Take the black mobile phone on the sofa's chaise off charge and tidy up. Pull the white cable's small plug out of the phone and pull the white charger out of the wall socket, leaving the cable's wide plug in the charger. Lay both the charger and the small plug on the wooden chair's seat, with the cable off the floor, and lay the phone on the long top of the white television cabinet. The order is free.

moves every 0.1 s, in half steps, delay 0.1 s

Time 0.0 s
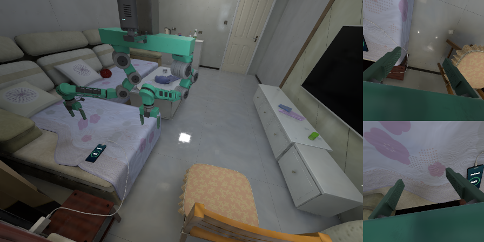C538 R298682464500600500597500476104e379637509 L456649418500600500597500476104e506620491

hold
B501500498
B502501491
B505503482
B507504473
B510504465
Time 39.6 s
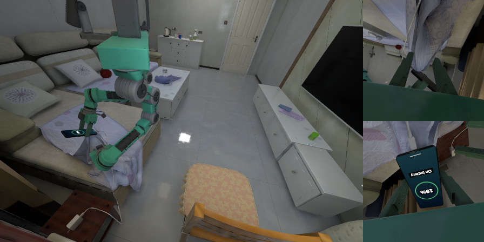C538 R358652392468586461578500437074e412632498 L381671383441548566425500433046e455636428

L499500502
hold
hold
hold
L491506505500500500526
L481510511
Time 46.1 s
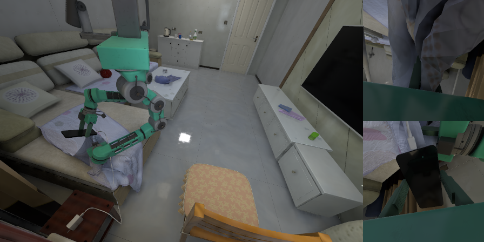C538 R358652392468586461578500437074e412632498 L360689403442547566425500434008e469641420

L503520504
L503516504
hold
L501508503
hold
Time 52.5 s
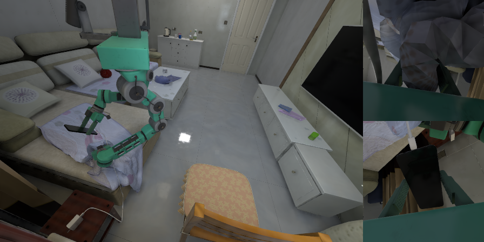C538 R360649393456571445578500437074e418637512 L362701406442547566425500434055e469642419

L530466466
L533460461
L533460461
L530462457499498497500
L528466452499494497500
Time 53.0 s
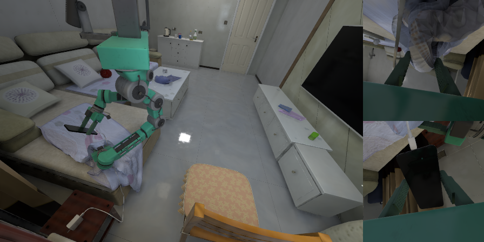C538 R360649394456571445578500437074e418637512 L369692397441547566425500434055e465640425

L524470438498484495500
L521476421497474492500
L517484403497462487500
L513490388494452486500
L510494380493446483500
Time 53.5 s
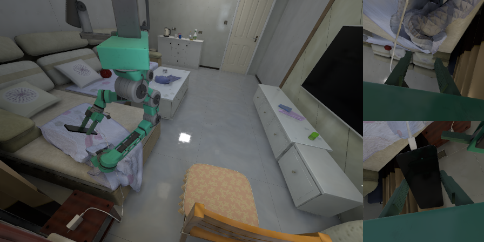C538 R360649394456571445578500437074e418637512 L375685379433552554438502421055e457639430

L512494377493444483500
L511496378493444483500
L512500381493444483500
L509508388495444484500
L505518400496444485500
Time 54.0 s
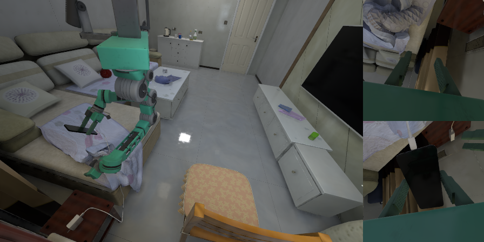C538 R360649393456571445578500437074e418637512 L378684349425564516482504402055e451640430

L498530414498444486500
L494540426500442487500
L488554438502442487500
L484564447501442489500
L479570456503442490500
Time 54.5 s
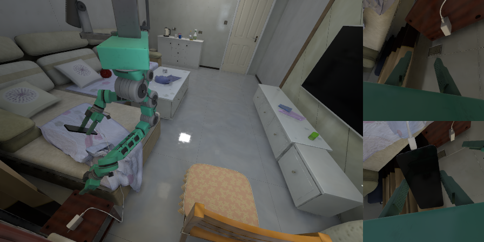C538 R360649393456571445578500437074e418637512 L378692328435573481531503405055e454641427

L478574464504442491500
L476576468504442493500
L475578470504442493500
L476574472504446493500
L477570475504448493500
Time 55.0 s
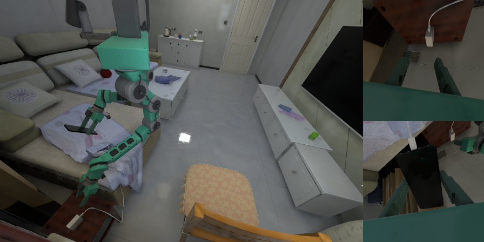C538 R360649394456571445578500437074e418637512 L373711318457579456574503433055e458644418

L483554480503460495500
L488536488502472496500
L496520496502484496500
hold
R500498500
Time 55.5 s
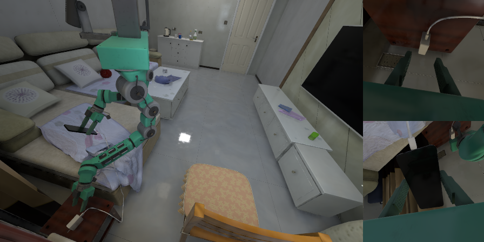C538 R360649393456571445578500437074e418637512 L369723313477582448591500459055e452648407

L500500500
hold
L499504497
L497512492
L494526486
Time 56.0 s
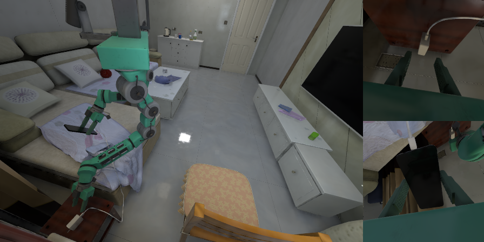C538 R360649393456571445578500437074e418637512 L369724313477582448591500460055e452648407

L488544474
L485558468
L483562462
L486558466
L488546474
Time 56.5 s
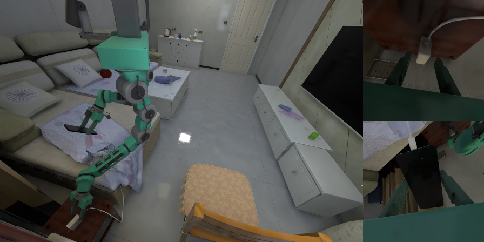C538 R360649393456571445578500437074e418637512 L366737306477582448591500460055e445650401

L491538478
L492532480
L492530480
L491524482
L495520488
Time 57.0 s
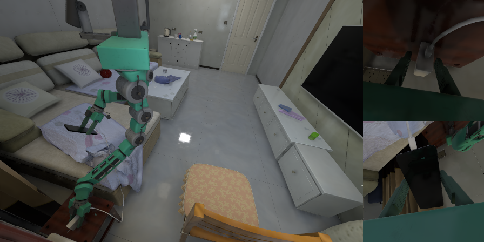C538 R360649393456571445578500437074e418637512 L363746300477582448591500460055e437651393

L498510495
hold
hold
hold
L498498499500500500460
L498498499500500500460
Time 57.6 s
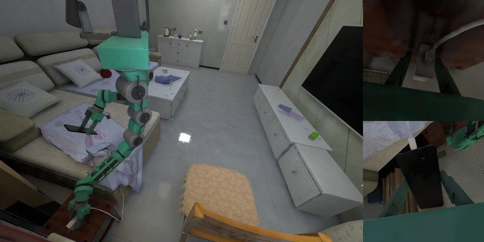C538 R360649393456571445578500437074e418637512 L363748299477582448591500460055e435651391

L500500500500500500460
hold
L500500500500500500460
L500500500500500500460
L500500500500500500467
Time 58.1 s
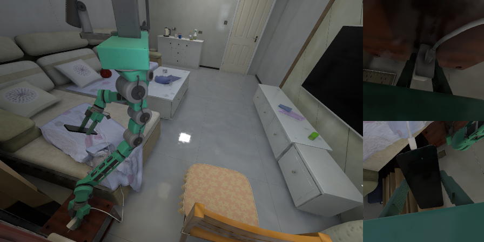C538 R360649393456571445578500437074e418637512 L363748299477582448591500460029e435651391

hold
hold
hold
hold
hold
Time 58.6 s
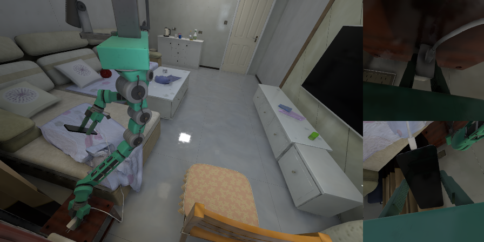C538 R360649393456571445578500437074e418637512 L363748299477582448591500460028e435651391

hold
R500498500 L502490501
R498494499 L506478501
R497488496501500498500 L513460502
R496484496503500499500 L521448504
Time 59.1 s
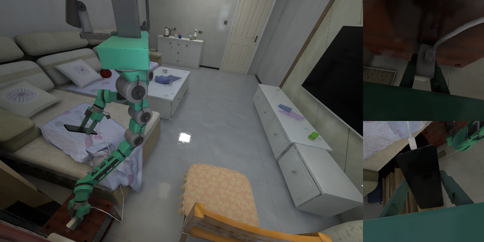C538 R360648393456571445578500437074e418637512 L364746299477582448591500460027e437651392

R494480495504500497500 L527442504
R494482495504500497500 L532444503
R494478495504500497500 L552448503
R494478495 L572450504
R494478495504500497500 L591454505
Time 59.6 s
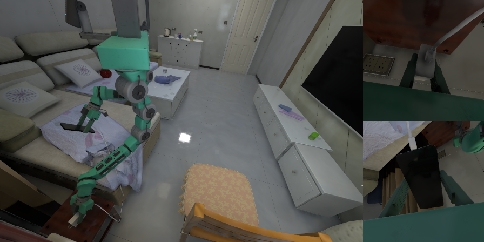C538 R358644392458574448578500437074e416635507 L373732301477582448591500459027e445650401

R496480496504500497500 L598456504
R495478493504500497500 L600454505
R495480493 L598450504
R492478494504500497500 L594444504500500500500
R493480496504500497500 L589438506503502499500
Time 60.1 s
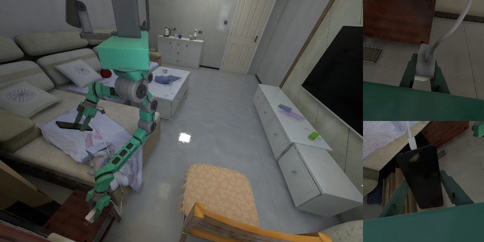C538 R357639391459576450578500437074e414633502 L399719302477582448591500459027e452645417

R494478495504500497500 L584428506504502497500
R494478495 L578422505504502497500e478488536
R494480495504500497500 L571418506506502496500e474490525
R494480495504500497500 L564414507506504496500e473492514
R493478492504500497500 L557414506506504496500
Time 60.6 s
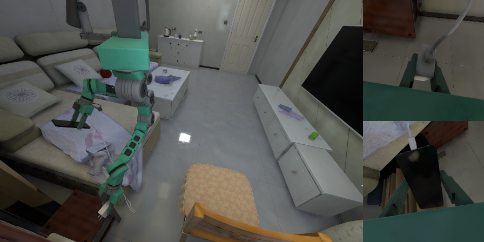C538 R355634390462579453578500437074e411630496 L419700304477584451590500457027e447641428

R495482493 L553422506506504496500
R496484496501500498500 L540440504
R496488498501500498500 L528460503504500497500
R498494499 L513480502503500499500
hold
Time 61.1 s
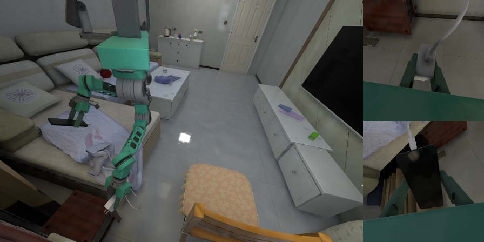C538 R354630388463581454578500437074e409627492 L430684305478586455589500455027e442639428

hold
hold
hold
hold
hold
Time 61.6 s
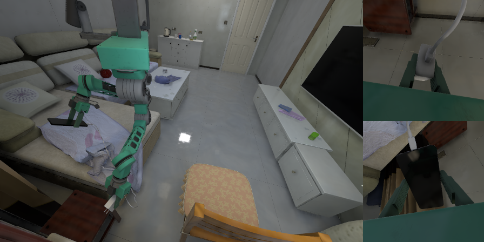C538 R354630388463581454578500437074e409627492 L430684306477587455589500455027e442639428

hold
hold
hold
hold
hold
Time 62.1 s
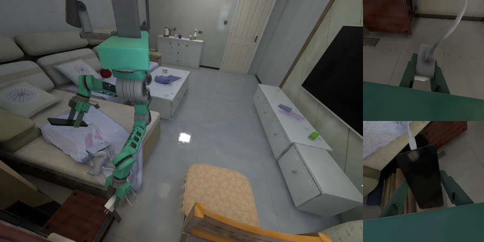C538 R354630388463581454578500437074e409627492 L430684306477587455589500455027e442639428

hold
hold
hold
hold
hold
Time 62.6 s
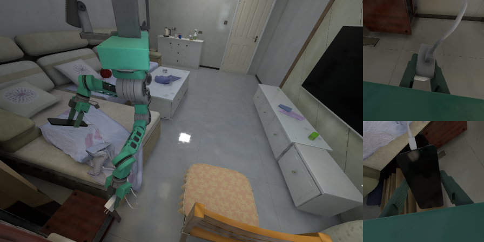C538 R354630388463581454578500437074e409627492 L430684306477587455589500455027e442639428

hold
hold
hold
hold
hold
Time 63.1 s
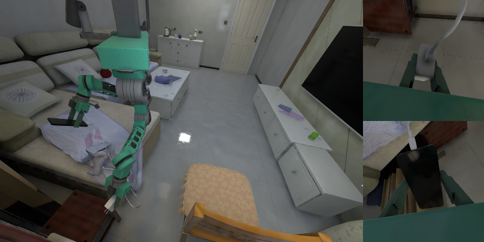C538 R354630388463581454578500437074e409627492 L430684306477587455589500455027e442639428

hold
hold
hold
R498494499 L500488500
R497490496 L501474503497500501500
R494480495500500500500 L501456503495500502500
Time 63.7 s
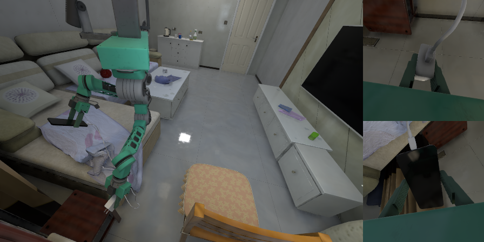C538 R354630388463581454578500437074e409627492 L430683306477587455589500455027e442639428

R493474492 L501444503495500502500
R491468491 L501438503495500502500
R489464490500500500500 L501436503494498504500
R489462490e493486488 L500436504496498504500e497504501
R489462490501500498500e486484473 L500436504496500504500e497508496
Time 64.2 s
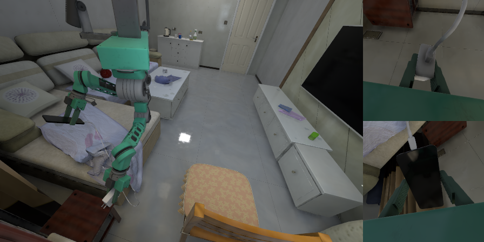C538 R352623386463581454578500437074e407624488 L430670306476584451590499455027e441637430

R489464490 L501436503495500502500
R490462488 L499436502495500502500
R492466489 L498438504494500504500
R493468492 L500440504494498504500
R494478495 L501450503
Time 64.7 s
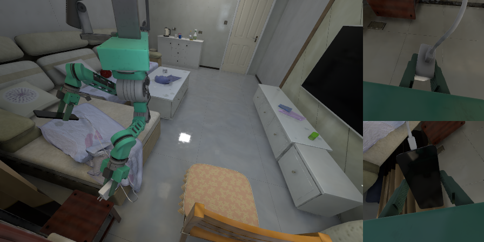C538 R349614384464582455578500437074e404619482 L430653308474581447590500456027e440637429

R496484496 L502464501497500501500
L500482500
R500496500500500500500
hold
R500498500 L500500500
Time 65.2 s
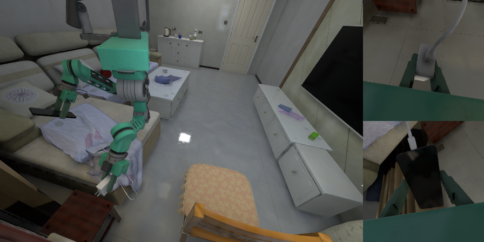C538 R348611383464582455578500437074e403617480 L430646308473579445590500456027e440636428

hold
hold
hold
hold
hold
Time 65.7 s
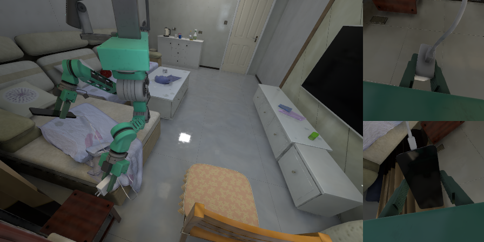C538 R348611383464582455578500437074e403616480 L430646308473579445590500456027e440636428

L500496500
R498496499 L500484500497500501500e500504496
R496490498 L497468501496500503500e501510489
R496482496 L496448503495500502500e501506485
R492472494 L496430503494500504500e501500480
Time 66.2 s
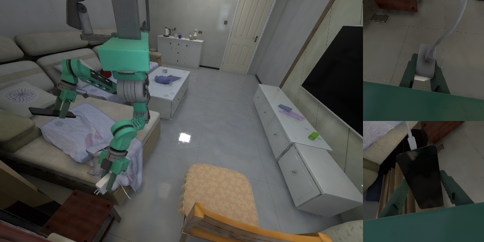C538 R348610383464582455578500437074e402616479 L430642308473578443590500456027e440637427

R488466492 L494422504494500504500e500498478
R487464491 L494418504491500505500e502502470
R487460491500500500500 L494420504491500505500e503504463
R487460491 L496422504494500504500
R487460491 L496420504494500504500
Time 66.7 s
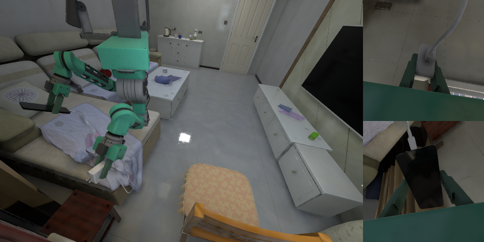C538 R345601381464582455578500437074e400610475 L428621310470573438590500456027e440638421

R488462492 L496422504492500503500
R490464493 L496420504491500505500
R492470494 L496424504494500504500
R494478495 L496440503494500504500e505490462
R496486496 L497456501e504502464
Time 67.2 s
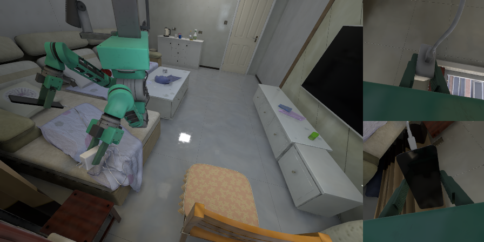C538 R342593379464582455578500437074e397603471 L427602311468568434590500457027e441633412

R496494498 L500478500
L500490500
hold
hold
hold
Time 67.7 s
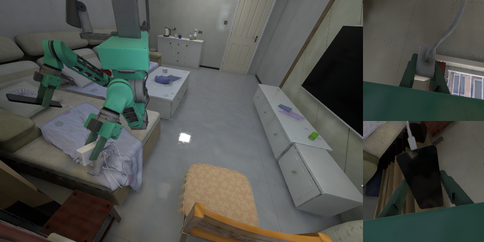C538 R342592379464582455578500437074e396602470 L427597311468567433590500457027e441633407

hold
hold
hold
hold
hold
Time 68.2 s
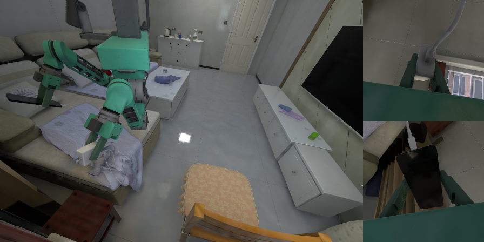C538 R342592379464582455578500437074e396602470 L427597311468567433590500457027e441633407

hold
hold
hold
hold
hold
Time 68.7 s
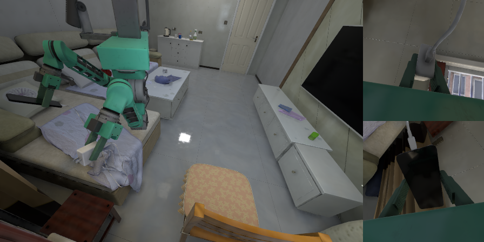C538 R342592379464582455578500437074e396602470 L427597311468567433590500457027e441633407

hold
hold
hold
hold
hold
B499501501
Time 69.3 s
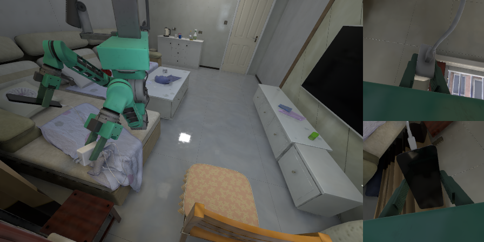C538 R342592379464582455578500437074e396602470 L427597311468567433590500457027e441633407

B492504507
B480510518
B468516529
B458522538
R510500498500500500500 B450525545
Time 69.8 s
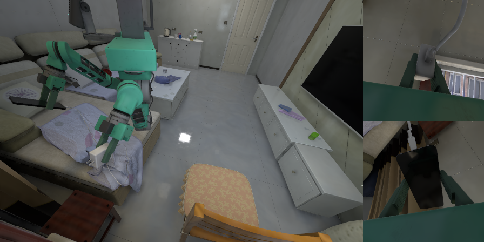C538 R353591372467582454581500441074e404602466 L442598309471567431592500461027e452633405

L503500499 B446527548
B446527548
B448525546
B453523543
R497498501 B461519536
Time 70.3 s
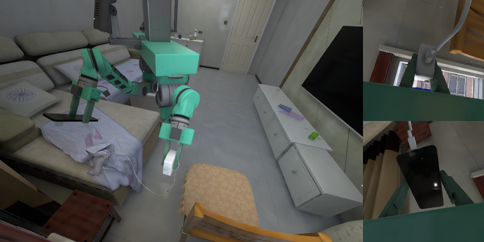C538 R402592353475582449590500456074e434602455 L500597307483566427597500478027e492633404

B472514526
B484508514
B494504506
B494507508
B485516519
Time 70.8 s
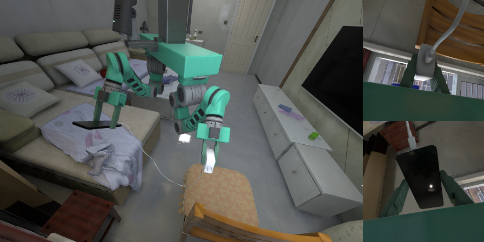C538 R426592348480582447593500464074e449602451 L528598310490567426599500486027e511633405

B475526530
B466534539
R510500498500500500500 B460540546
B457542549
B456542551
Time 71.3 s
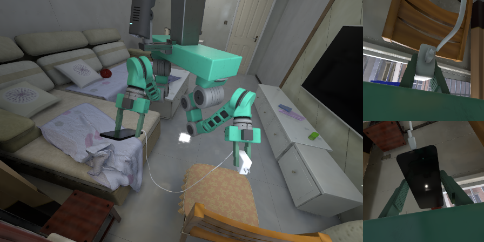C538 R458591336486582445597500476074e469602442 L564597310499566425600500498027e536633403

B458541549
B463537543
B469531536
L493500501500498500500 B477522527
B487513516
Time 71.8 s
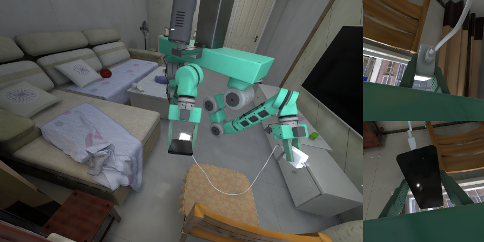C538 R508592326496582443600500493074e500602433 L617597320512566426599500516027e572633407

L493502501
hold
hold
hold
hold
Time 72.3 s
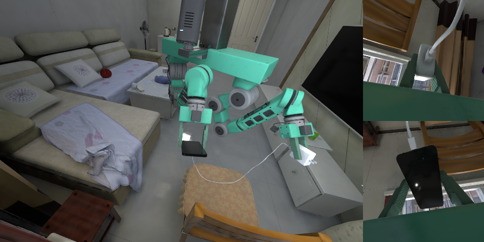C538 R514591326498582443600500496074e504602432 L623598322514566427598500519027e578633408

hold
hold
hold
hold
hold
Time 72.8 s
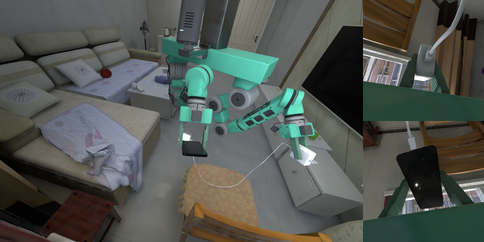C538 R515591326498582443600500496074e504602432 L624598322514566427598500519027e578633408

hold
hold
hold
hold
hold
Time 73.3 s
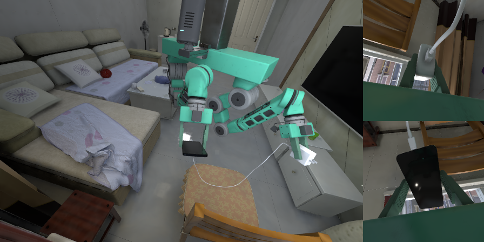C538 R515592326498582443600500496074e504602432 L624598322514566427598500519027e578633408

hold
hold
hold
hold
hold
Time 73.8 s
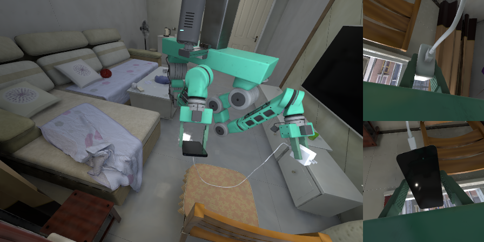C538 R515592326498582443600500496074e504602432 L624598322514566427598500519027e578633408

hold
R504500502500504500500 L487500494500504500500
R507500504503510499500 L474504485502510501500
R514502507505518498500 L454512475504518500500
R520504510508524497500 L436522466506526501500
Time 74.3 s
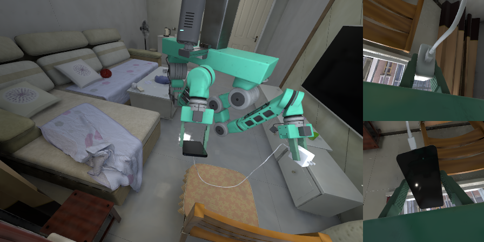C538 R516592326495583445600500491074e505602432 L620598320511567427599500515027e578633408

R525514512511530496500 L427546464506532501500
R529522514513536495500 L429570467507532499500
R529534514514540494500 L444590477507528499500
R530544512514538494500 L461600485507524499500
R529562510513536491500 L469606491504520500500
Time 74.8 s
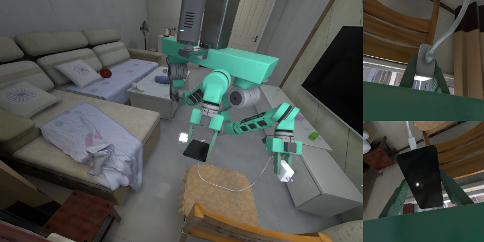C538 R522598330484589457592498462074e510596431 L604614313493572431599499489027e577637413

R526574506513532491500 L474608494505518498500
R521580502512528490500 L474608494505518498500
R517582497509524491500e503502499 L474610494505520498500e486514538
R513584495507520490500 L475608492505518498500
R513582495507518490500 L476608495505518498500
